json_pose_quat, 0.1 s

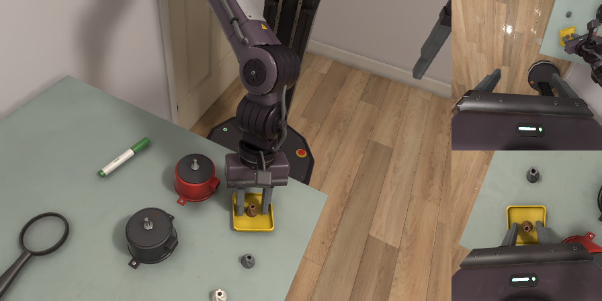R 606 103 818, 25 12 -96, 43 -90 0, 38. L 522 325 1148, 0 0 -100, 0 -100 0, 110. Camera 938 141 1384, -61 -19 -77, -35 93 5
{"right": {"position": [0.606, 0.103, 0.818], "rotation": [0.031, -0.965, -0.220, -0.136], "gripper": 0.038}, "left": {"position": [0.522, 0.325, 1.148], "rotation": [0.001, 1.000, -0.001, -0.001], "gripper": 0.110}}

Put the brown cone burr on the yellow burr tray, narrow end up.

{"right": {"position": [0.606, 0.103, 0.829]}, "left": {"position": [0.522, 0.325, 1.147], "rotation": [0.000, 1.000, -0.001, -0.001]}}
